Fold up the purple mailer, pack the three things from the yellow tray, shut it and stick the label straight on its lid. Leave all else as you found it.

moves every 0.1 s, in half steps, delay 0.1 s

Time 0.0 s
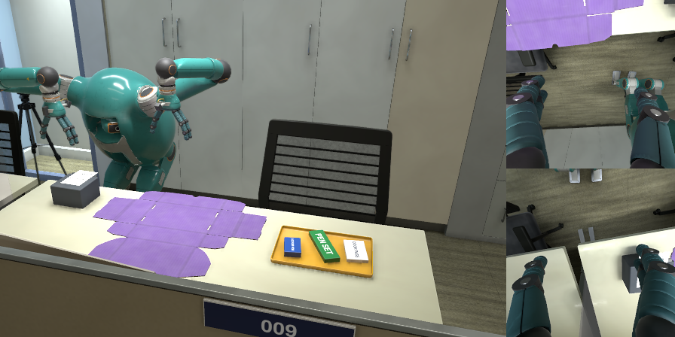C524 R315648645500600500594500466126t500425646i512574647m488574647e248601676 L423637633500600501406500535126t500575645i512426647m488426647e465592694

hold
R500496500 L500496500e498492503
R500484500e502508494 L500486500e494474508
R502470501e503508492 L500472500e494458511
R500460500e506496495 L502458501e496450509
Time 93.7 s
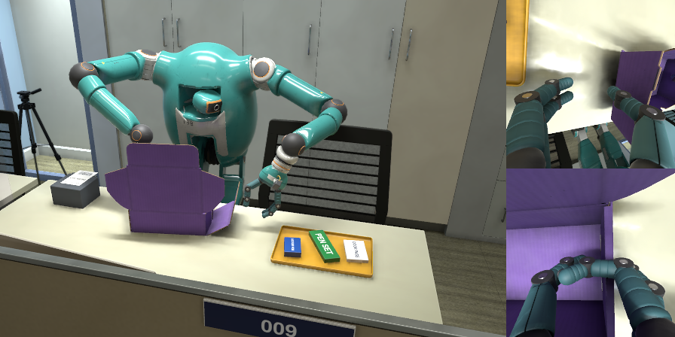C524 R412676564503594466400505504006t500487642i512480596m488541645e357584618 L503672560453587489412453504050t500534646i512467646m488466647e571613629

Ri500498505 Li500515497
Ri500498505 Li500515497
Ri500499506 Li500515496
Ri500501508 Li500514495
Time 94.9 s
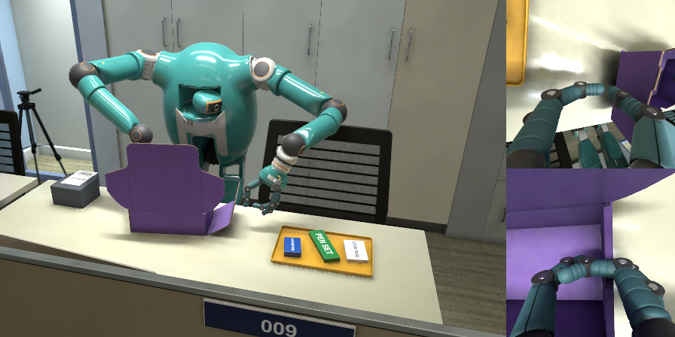C524 R412676564503594466400505504006t500487642i512480597m488541645e357584618 L503673560453587489412453504028t500534646i512512627m488466647e571613629

Ri500503507 Li500509490
Ri500500507 Li500507491
Ri500499506 L496502495i500505493
Ri500498505 Li500503494
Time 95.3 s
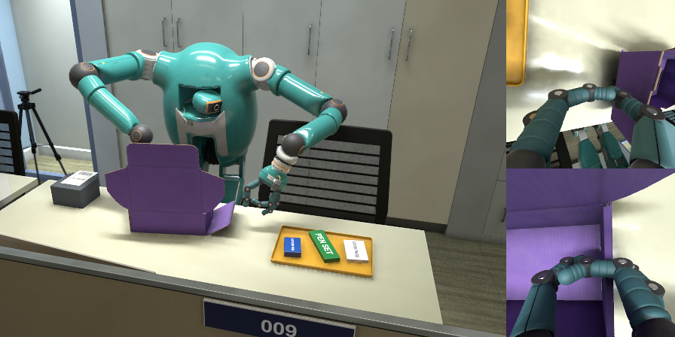C524 R412677564503594466400505504006t500487642i512478596m488541645e357584618 L503672560453587489412453504023t500534646i512521617m488466647e571613629

Ri500499506 Li500501495
Ri500500507 Li500501495
Ri500503509 Li500500495
Ri500506511 L490500497i500500493
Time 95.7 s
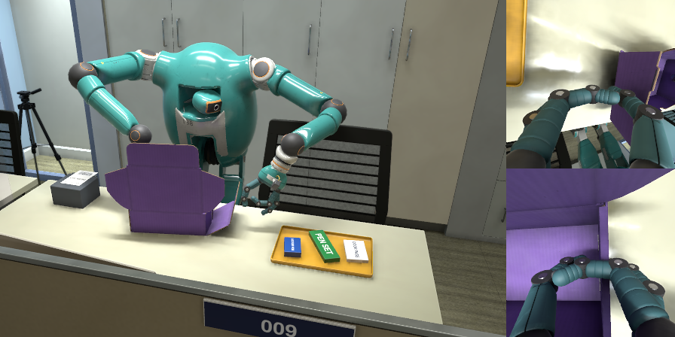C524 R411677564503594466400505505004t500487642i512475595m488541645e356584619 L503672560453587489412453504022t500534646i512523612m488466647e570613628

Ri500508511 L460494497497498500500i500500493
Ri500508509 L434490498494498501500i500500493
Ri500509508 L422492501492496501500i500499493
L422494501490494500500i500499494
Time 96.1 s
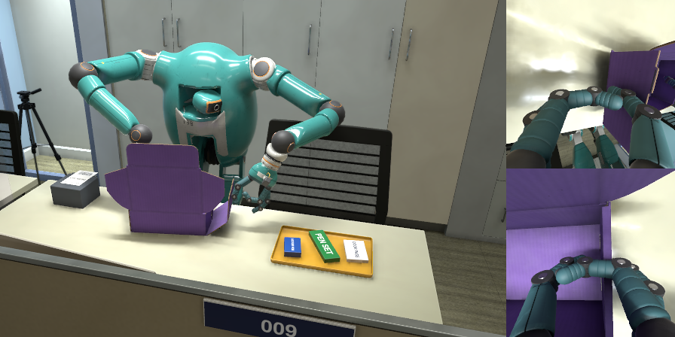C524 R412676564503594466400505504006t500487642i512478597m488541645e356584618 L493670560453587485412453504022t500534646i512523603m488466647e569614626

Ri500507509 L420490503489494502500i500499495
Ri500504510 L422490501489494502500
Ri500502509 L420500503490494500500
Ri500500507 L422510501491494496500
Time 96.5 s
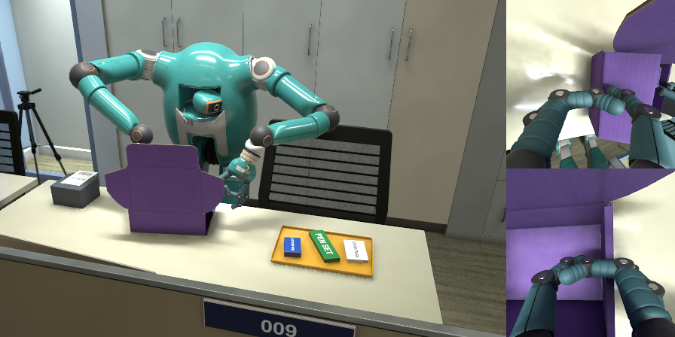C524 R412676564503594466400505504006t500487642i512480597m488541645e357584618 L474667561453584474412452504022t500533645i512522597m488466647e561618621

Ri500498505 L427518501494496488500
Ri500498505 L443516500498500486500
L471512498
Ri500501508 L494506495
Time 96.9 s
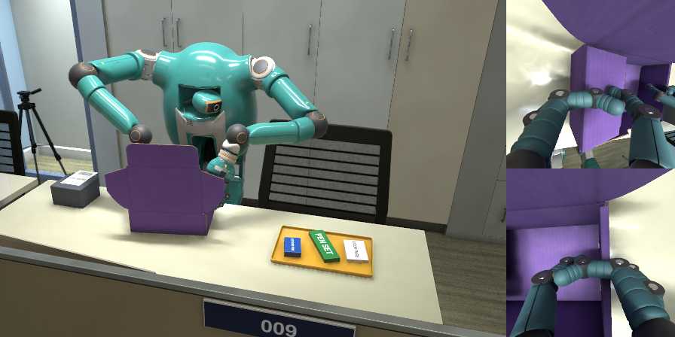C524 R411677564503594466400505505004t500487642i512476595m488541645e356584618 L463669562459587471409458504023t500534646i512522597m488466647e553621615

Ri500504510
Ri500507512 L501504496
Ri500508511
Ri500508510
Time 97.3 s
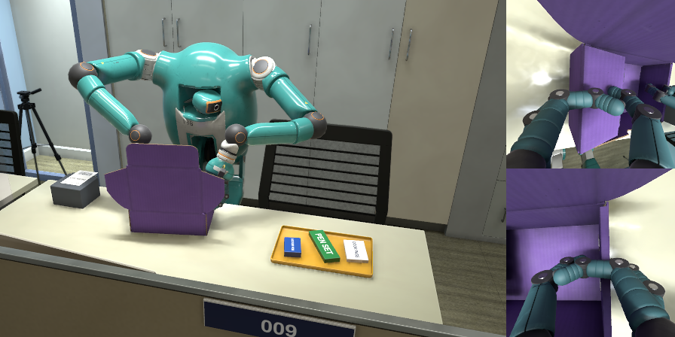C524 R412677564504594466400505504005t500487642i512477597m488541645e356584619 L463669562459587471409458504023t500534646i512522597m488466647e552621615

Ri500508509 L501506496
Ri500508509 L501508496
Ri500507509
Ri500505509
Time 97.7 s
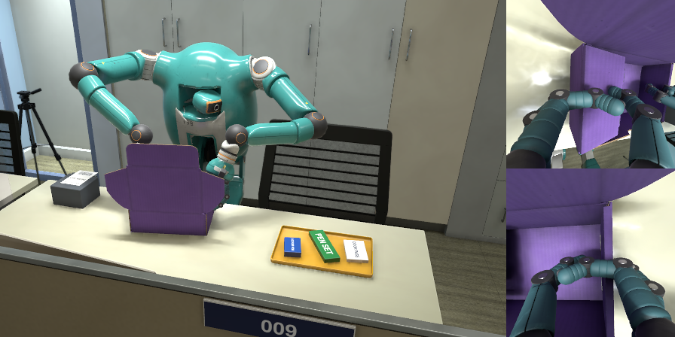C524 R412676564503594466400505504006t500487642i512480597m488541645e357584618 L463670562459587471409458504024t500535646i512522597m488466647e552621615

Ri500503509
Ri500500507 L498504496501500498500
R496538502504500491500i500499506 L495514496501500486500
R496536502504500485500i500498505 L490526497499500472500
R499534502505498484500i500498505 L488530496499500464500
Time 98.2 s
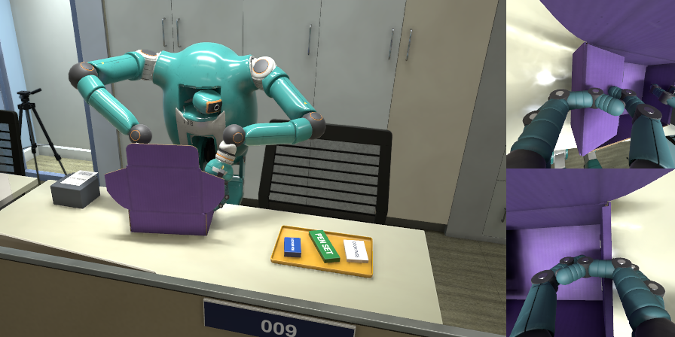C524 R412676564505594465400507505005t500487642i512477597m488541645e356584619 L463672562465589471407465504024t500535646i512522597m488466647e550621614

R500534503505498484500i500500506 L492528494499498462500
R503532502503498482500i500503508 L499524494499498462500
R506532502503500482500i500507508 L502520497499500462500
R506532502503500482500i500508506 L505520496499500462500i500500502
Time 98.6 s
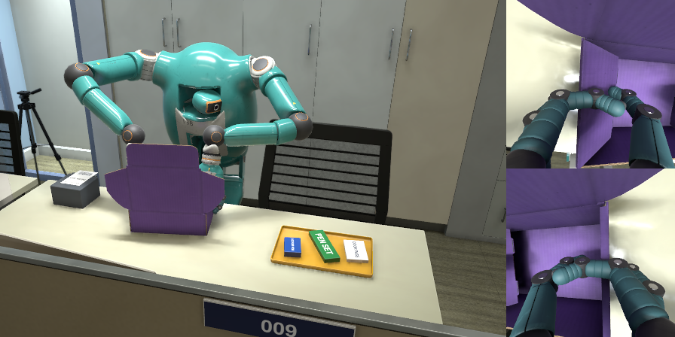C524 R413676564516592465402519504004t500487642i512475598m488541645e351585622 L462676562494595469400495504023t500535646i512522596m488467647e536619606

R503532502503498482500i500509504 L508520496500500463500i500500504
R500534503505498486500i500509503 L510518497500500463500i500499506
Ri500508505 L508516496500498463500i500499508
R499534502i500506510m500499500 L505514496501498476500i500498508
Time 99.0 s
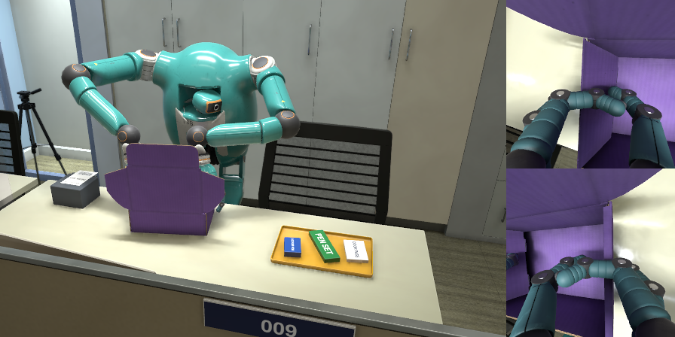C524 R413675564523591465403525503007t500487642i512480593m488542645e348586623 L464676562517593468402519504023t500535646i512522597m488467647e527617602

Ri500505512m500498500 L505514496501500488500
Ri500503511m500497501 L505514496502500497500
Ri500503510m500496500
Rt500501500i500502509m500495500 Li500499496m500506500
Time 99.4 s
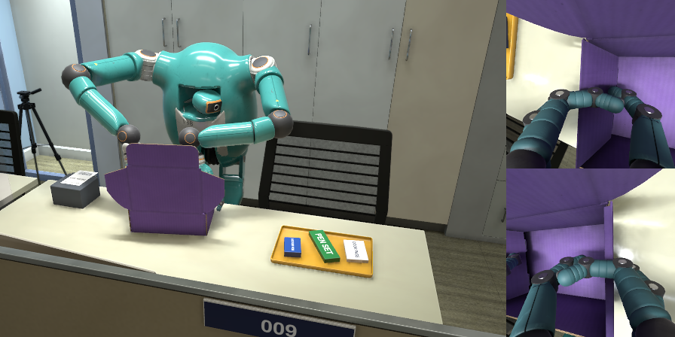C524 R413675564522591465403525503007t500487642i512479595m488542646e348586623 L464676562525591467404527504023t500535646i512523600m488467647e522616601

Ri500501508m500494499 Li500498494m500510503
Li500498494m500520495
Li500498495m500520494
Li500499500m500520493
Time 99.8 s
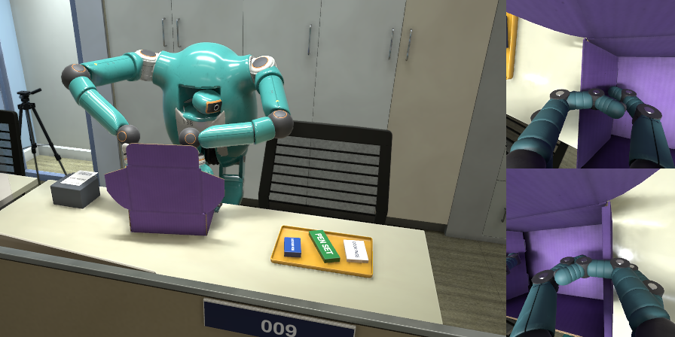C524 R413675564522591465403525503003t500488642i512476596m488539645e348586623 L464677562525591468404527504016t500535646i512521593m488484644e522616601

Li500501504m500519491
Li500501507m500518490
Li500501507m500518490
Li500499509m500518490
hold
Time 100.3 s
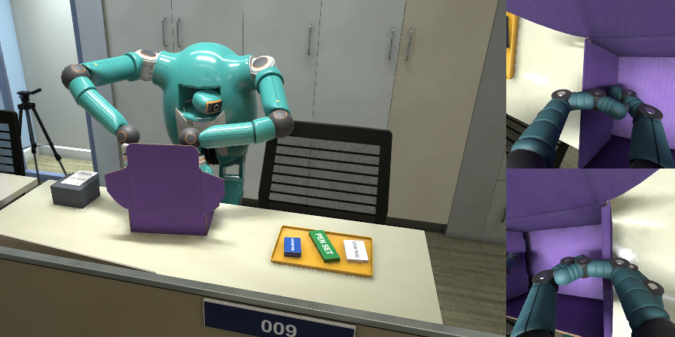C524 R413675564523591465403525503003t500488642i512476596m488539645e348586623 L465677562525591468404528504011t500536646i512523593m488491641e522616601

hold
L500518497502500491500
L500524497502500481500
L501526498502498474500i500497502e450494493
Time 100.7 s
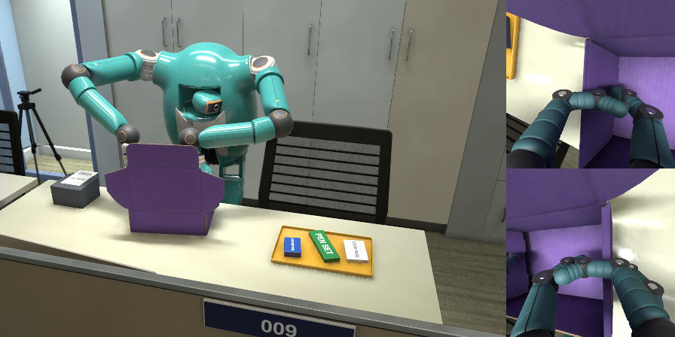C524 R413675564523591465403525503003t500488642i512476596m488539645e348586623 L465677562530590467406533504011t500536646i512524596m488492641e518616600

L501526498502498467500i500496503e439486492
L504526498502500464500i500495504e430484493
L504524498502500464500i500496506e431486496
L505522496501498466500i500497508e430488500
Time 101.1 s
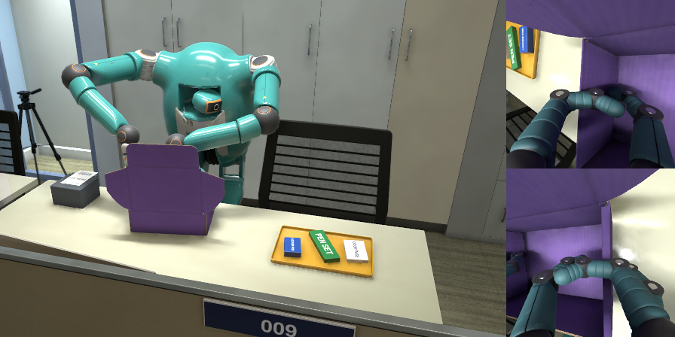C524 R413675564523591465403525503003t500488642i512476596m488539645e348586623 L465677562550579466416555503012t500536646i512521596m488494641e504611598

L507520498501498468500i500499508e436492505
L507518498503498480500i500502505e462498504
hold
hold
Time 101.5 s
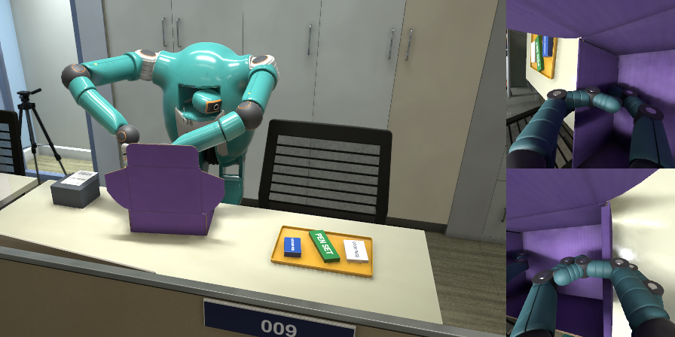C524 R413675564523591465403525503003t500488642i512476596m488539645e348586623 L466678562564569465427569502012t500536646i512520601m488495640e496609598

hold
L505516496504500515500e526490495
L502516497505500531500e548476489
L501516498504500538500i500499497
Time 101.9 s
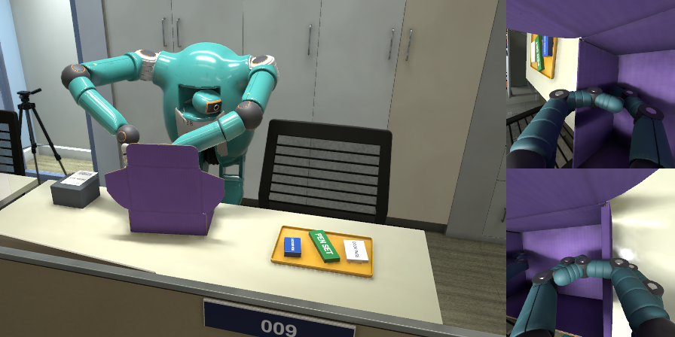C524 R413675564523591465403525503003t500488642i512476596m488539645e348586623 L466677562559573466423564503010t500536646i512523599m488495640e500606597

L500516497506500539500i500497497
L498516499506500539500i500496497
L496516499504500538500t500499500i500495502
L496516499504498525500i500495509
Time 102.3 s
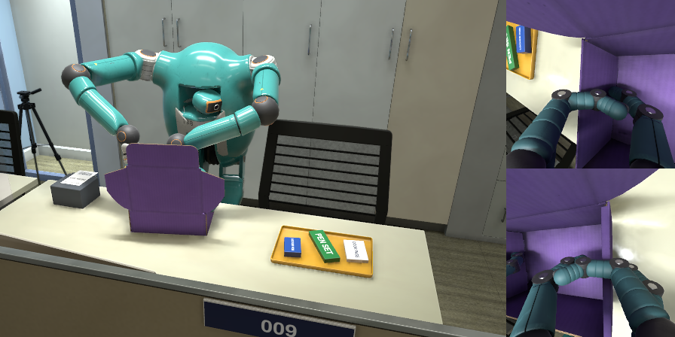C524 R413675564523591465403525503003t500488642i512476596m488539645e348586623 L465677562538586467409541504011t500536646i512522591m488492641e514603596

Li500494514
hold
L498518499502500504500
Lt500511499i500500505
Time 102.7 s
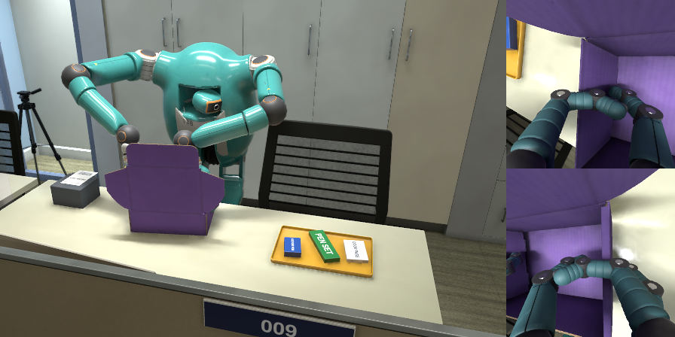C524 R413675564523591465403525503003t500488642i512476596m488539645e348586623 L465677562533589467407536504013t500536646i512522594m488489642e515603596

Lt500501498i500500507
Li500500508
Lt500497498i500498509
Lt500501499i500496511
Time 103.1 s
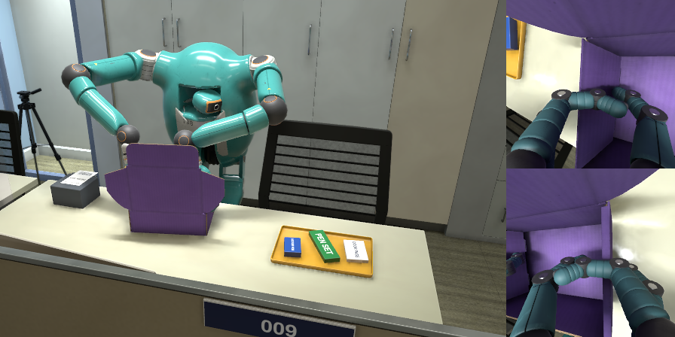C524 R413675564523591465403525503003t500488642i512476596m488539645e348586623 L465677562532589467407535504015t500539644i512524595m488490642e516603596

Lt500503499i500494511
Lt500503499i500492511
hold
hold
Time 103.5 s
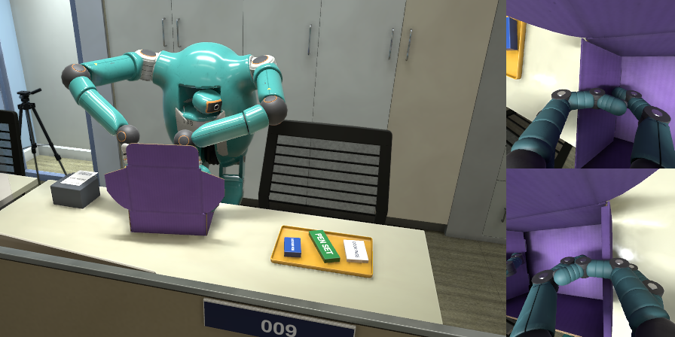C524 R413675564523591465403525503003t500488642i512476596m488539645e348586623 L465677562532589467407535504018t500541643i512523598m488489642e516603596

hold
Lt500503500i500499499
Lt500487498i500498498
Li500498498
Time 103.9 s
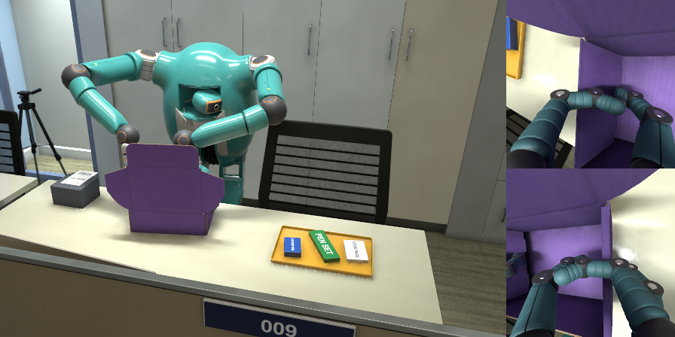C524 R413675564523591465403525503003t500488642i512476596m488539645e348586623 L465677562533589467407536504020t500543643i512523596m488489642e515603596

Li500497501
Lt500497500i500496507
Lt500502501i500495513
Lt500503501i500494514
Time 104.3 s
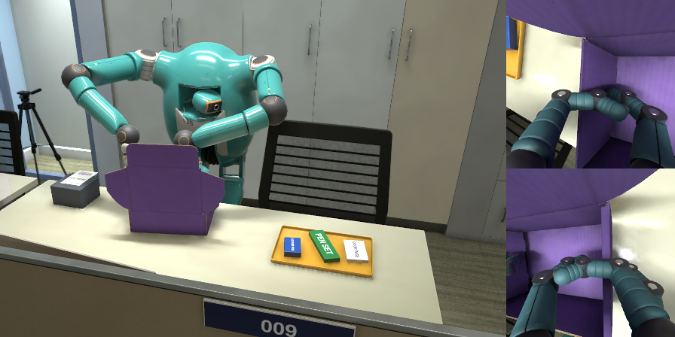C524 R413675564523591465403525503003t500488642i512476596m488539645e348586623 L465677562532589467406535504008t500532641i512522592m488490641e516603596

hold
hold
hold
Lt500503500i500499503m500513497
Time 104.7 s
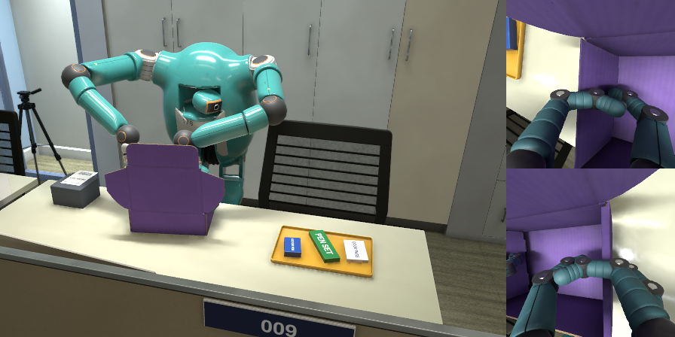C524 R413675564523591465403525503003t500488642i512476596m488539645e348586623 L464677562532589467407535504012t500534642i512522596m488489642e515603596

Lt500491498i500499504m500518490
Li500499505
Lt500491498i500499507
Lt500497500i500497510
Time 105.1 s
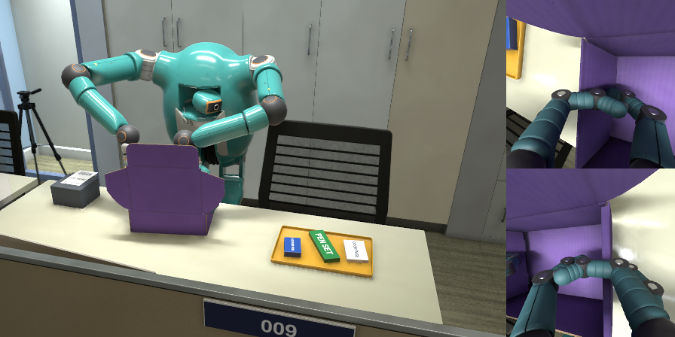C524 R413675564523591465403525503003t500488642i512476596m488539645e348586623 L465677562532589467407535504005t500529641i512523595m488490642e516603596

Lt500501500i500495512m500518490
Lt500502501i500492513
hold
hold
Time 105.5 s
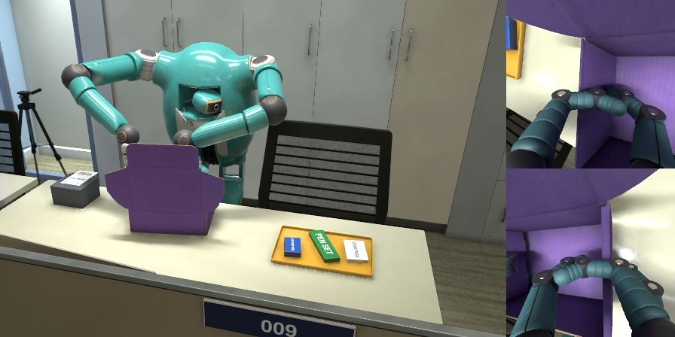C524 R413675564523591465403525503003t500488642i512476596m488539645e348586623 L464677562532589467406535504007t500530641i512523598m488489643e516603596

hold
hold
L504520498501498488500
L505520496500498473500
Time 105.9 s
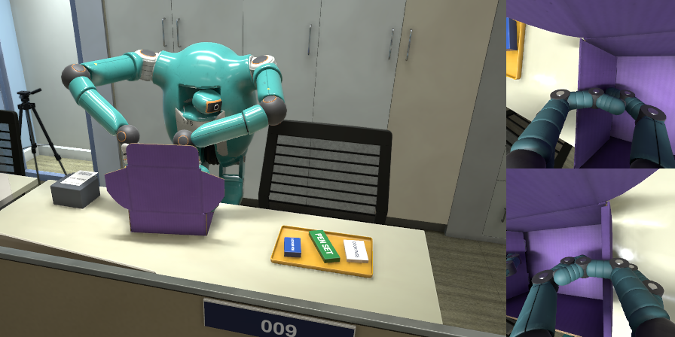C524 R413675564523591465403525503003t500488642i512476596m488539645e348586623 L464677562536587467408539504008t500531642i512523599m488489643e513603596

L505520496502498467500
L507520498502498467500
L508518496501500468500
L508518496500500470500
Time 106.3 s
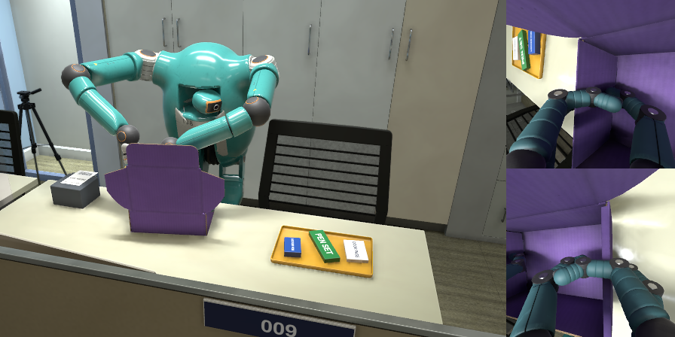C524 R413675564523591465403525503003t500488642i512476596m488539645e348586623 L465678562557575466421562503007t500531642i512520602m488492642e499605597

L508520496502498481500i500502491
L508520496502498497500i500504487
L507520498503500512500i500505486m500516491
L504520498503500522500i500504488
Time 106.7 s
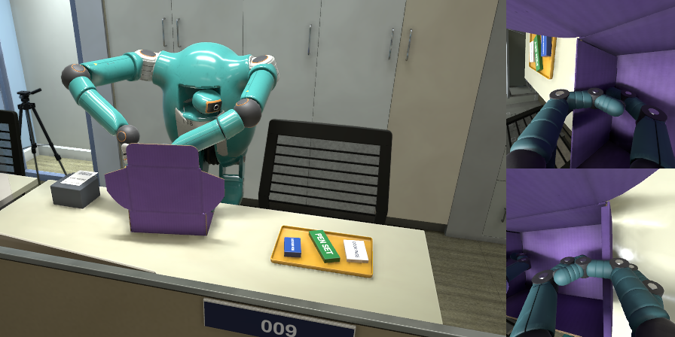C524 R413675564523591465403525503003t500488642i512476596m488539645e348586623 L466678562561571465424565503005t500531641i512523592m488495640e497606598

L500520497504500528500t500498500i500503495m500514491
L497522498504500528500i500501505m500515491
L496524499506500519500i500495515
Lt500497499i500495515m500516490
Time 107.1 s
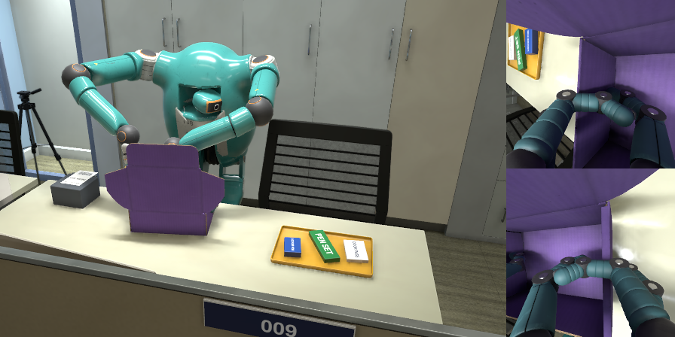C524 R413675564523591465403525503003t500488642i512476596m488539645e348586623 L465678561548581466415552503004t500530642i512526589m488493641e505604597

Lt500496499i500494515m500518489
Li500493515
L504522498502498504500t500509501i500493515
Lt500491499i500492513
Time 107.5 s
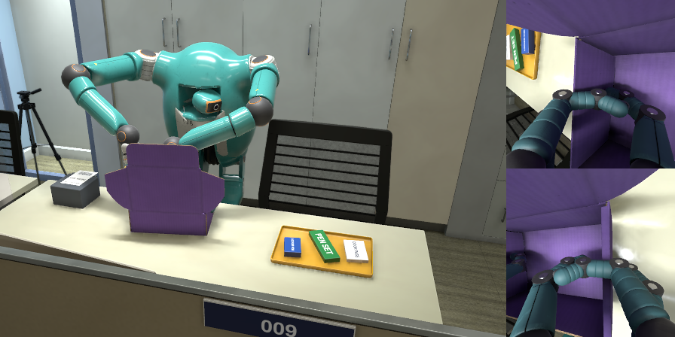C524 R413675564523591465403525503003t500488642i512476596m488539645e348586623 L464679562549581466415553503005t500530641i512525597m488490642e504605596

Lt500482500i500492510
Li500492507
Lt500488500i500491504
L510522497t500495500i500491503m500524486
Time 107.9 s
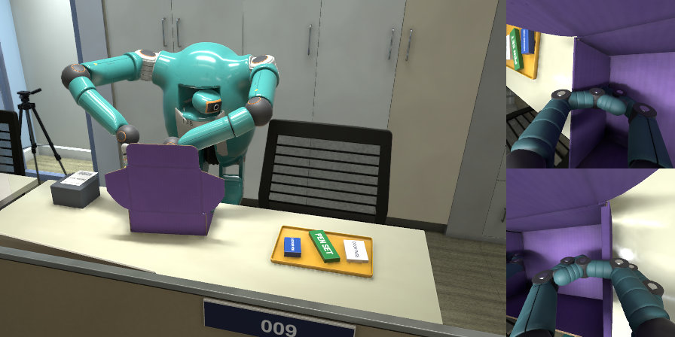C524 R413675564523591465403525503003t500488642i512476596m488539645e348586623 L464679562549581466415553504000t500520643i512523597m488488642e504605597

Lt500497500
Li500493507
Li500494512m501524486
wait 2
Lt500512498i500502505
Lt500510498i500503505
